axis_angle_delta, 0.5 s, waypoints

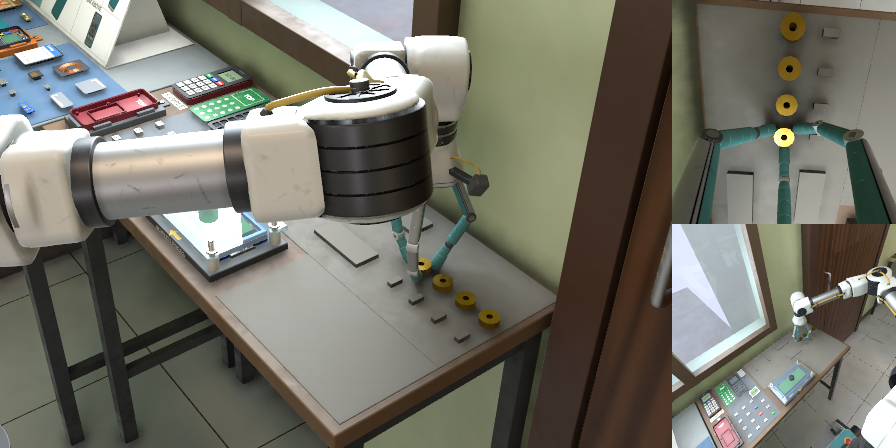R 638 -163 13, 0 0 -100, -94 34 0, 27, tips 0 -19 200, 18 10 199, -17 10 199. Base. Camera 42 -926 782, 42 69 -59, 86 -51 1

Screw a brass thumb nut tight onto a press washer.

position: 0.0 0.0 0.0; gripper: 0.8; thumb: 0.0 1.1 -0.3; index: -1.1 -0.7 -0.3; middle: 1.2 -0.7 -0.3
base: 0.0 0.0 0.0
